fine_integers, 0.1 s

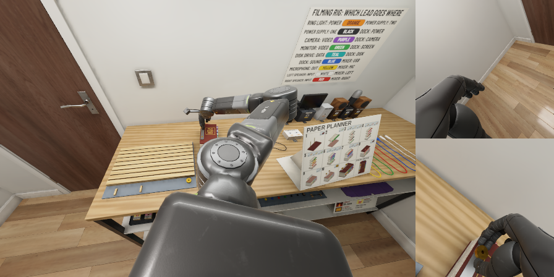R 185 -723 88, 1 0 -100, 38 -93 0, 21, tips 15 29 124, 23 66 125, 7 64 126, -10 40 66, -22 40 59. L 270 340 515, 0 0 -100, -100 0 0, 96, tips 15 12 123, 21 -106 124, 4 -106 125, -13 -107 122, -28 -104 102. Base. Head -77 44. Camera 10 -81 622, 16 -70 -69, -97 -22 1
18467,-72286,8757,-30815,-6022,-86,2146,1501,2859,12409,2330,6579,12486,667,6430,12552,-993,4009,6623,-2155,3960,5916,27035,34015,51515,-22183,22204,24,9600,1503,1198,12309,2111,-10565,12424,400,-10619,12530,-1256,-10691,12154,-2816,-10436,10223,0,0,0,-13459,7633

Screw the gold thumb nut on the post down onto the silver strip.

18500,-72387,8652,-31348,-1821,36,2115,1503,2705,12411,2331,6327,12488,665,6346,12534,-994,4009,6632,-2134,3963,5924,27053,34014,51511,-22190,22211,30,9600,1503,1197,12309,2111,-10565,12424,400,-10618,12530,-1256,-10691,12154,-2816,-10435,10223,-2,-5,-3,-13457,7633
